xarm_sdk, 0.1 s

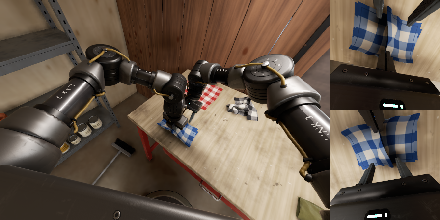R 559 -20 873, -27 16 -95, 46 89 2, 59. L 478 26 879, 12 -6 -99, -46 -89 0, 2. Base. Camera 126 14 1446, 63 12 -77, 18 -98 0
right.set_servo_cartesian([558.9, -19.6, 873.0, 179.1, -18.2, 153.2])
right.set_gripper_position(453)
left.set_servo_cartesian([478.2, 25.8, 879.2, 179.9, -8.0, -27.2])
left.set_gripper_position(17)
base.move(0.0, 0.0, 0.0)

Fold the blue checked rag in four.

right.set_servo_cartesian([556.9, -19.8, 865.9, 179.3, -16.8, 153.1])
right.set_gripper_position(500)
left.set_servo_cartesian([477.4, 25.6, 875.1, 179.9, -8.0, -27.2])
left.set_gripper_position(0)
